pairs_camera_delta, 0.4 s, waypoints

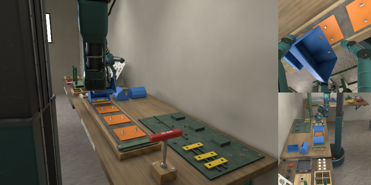R -185 -60 978, -5 96 26, -55 19 -81, 121, tips 0 -78 153, 43 25 157, -69 40 152. Base. Camera 1242, 4 -97 -26

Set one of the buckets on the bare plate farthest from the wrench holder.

position x=+2 y=+48 z=+12 rotation rx=-0.1 ry=-0.5 rz=-0.1 grip=-15 thumb thumb_x=-2 thumb_y=+17 thumb_z=+3 index index_x=+0 index_y=+0 index_z=+0 middle middle_x=+32 middle_y=-9 middle_z=+4 | base forward=+0 left=+0 turn_left=+0.0
